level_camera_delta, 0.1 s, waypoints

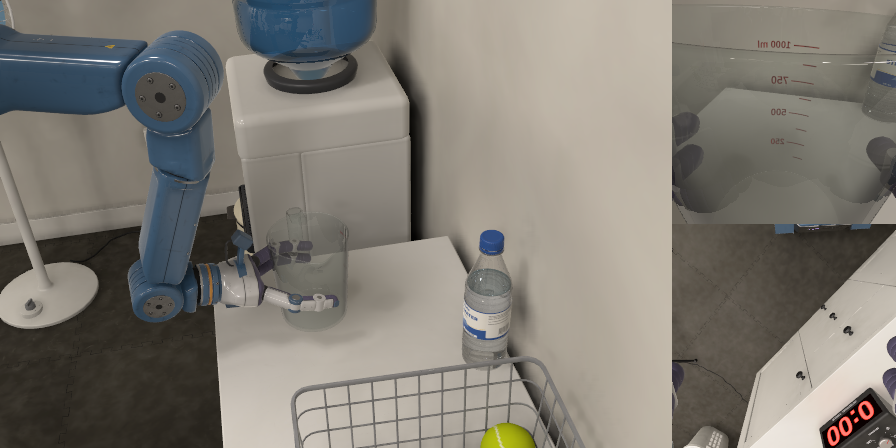R -417 372 254, 0 100 0, 58 0 82, 126, tips 0 -75 146, 12 74 147, -12 74 147. L -75 726 904, 92 21 32, 32 1 -95, 107, tips 0 63 146, 12 -61 146, -12 -60 147. Camera 814, -3 57 82, 100 6 0

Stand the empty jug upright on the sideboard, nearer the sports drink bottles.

R500499500500500500500 L499517500500500501486t500472502i500525502m500521501
